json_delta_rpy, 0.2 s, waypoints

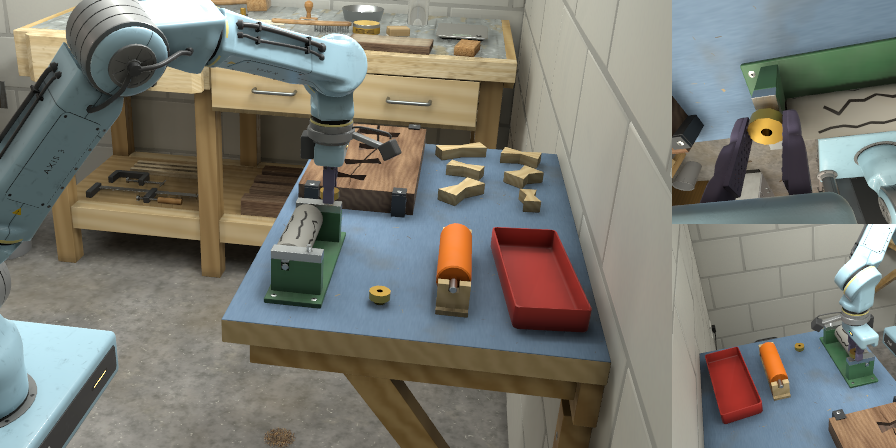R 514 279 90, -1 0 -100, 5 -100 0, 27. Camera 683 -867 571, -12 90 -42, 99 15 3

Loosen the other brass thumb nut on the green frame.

{"arm": {"position": {"x": 0.6, "y": -0.9, "z": 1.0}, "rotation": {"roll": 0.7, "pitch": 0.0, "yaw": -0.4}, "grip": 0.53}}
